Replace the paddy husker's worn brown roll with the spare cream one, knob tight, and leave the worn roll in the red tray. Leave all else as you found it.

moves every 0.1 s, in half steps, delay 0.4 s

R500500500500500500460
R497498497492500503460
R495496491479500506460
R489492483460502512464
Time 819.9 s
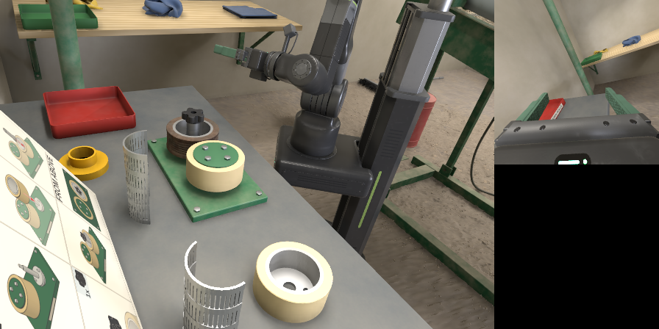C533 R497575494421507561560533573110e566496502

R486488473443506519500
R481490464429510522500
R479490459419516523500
R480492456413522525500
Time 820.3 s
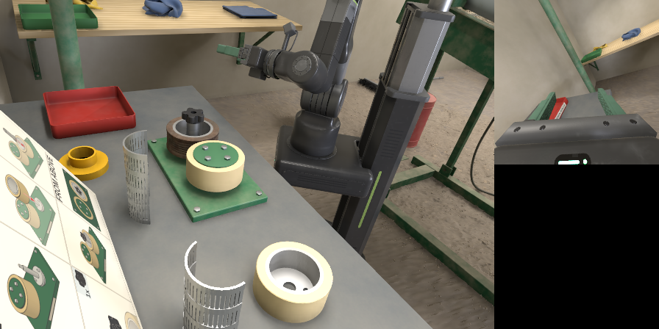C533 R496575493421511561559543569071e567496504

R480494456413526523500
R480496456415532523500
R482496456416538520500
R484500455417542517500
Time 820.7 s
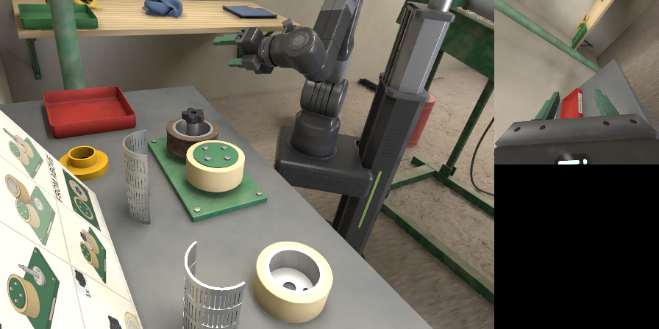C533 R492573485424531557553580528066e570495511

R484502457421546516500
R485504459424552513500
R484506457425556510500
R486508456429562509500
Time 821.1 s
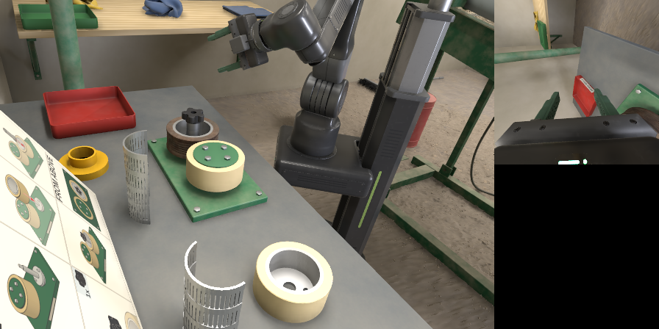C533 R488572475431554548538584461066e571495513

R487508458432566506500
R487510458437568502500
R489512457441572500500
R489514457444576497500
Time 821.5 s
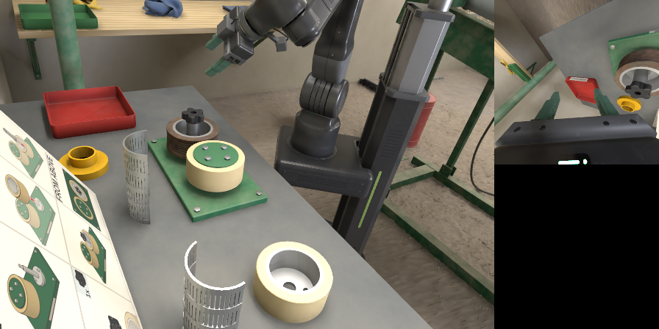C533 R485573465442573537504548413066e570495511

R491514458447578494500
R491516458452580492500
R491520458457582488500
R492522460462584484500
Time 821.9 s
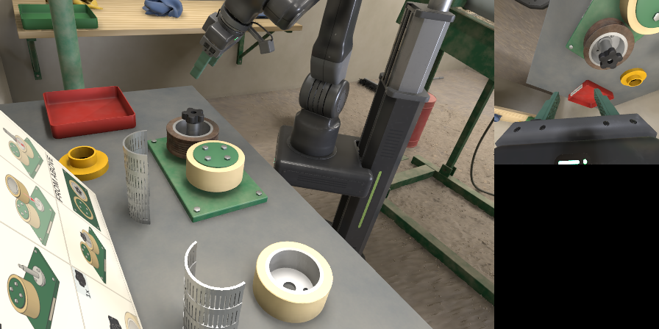C533 R482575456459587526455505411066e566496505

R493524462466586483500
R493526464472580482500
R495528468479570482500
R498524477486552486500
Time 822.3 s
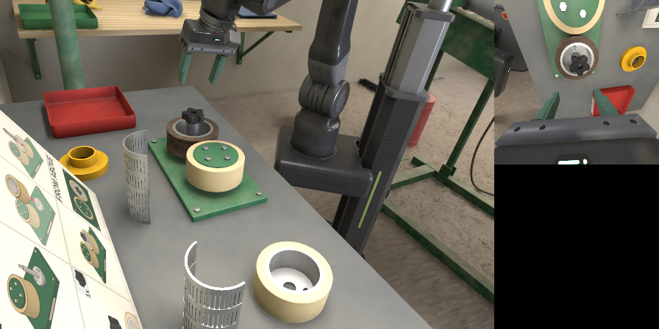C533 R480579446478597513412487455066e560497498

R500520487492534490500
R500514494496518495500
hold
hold
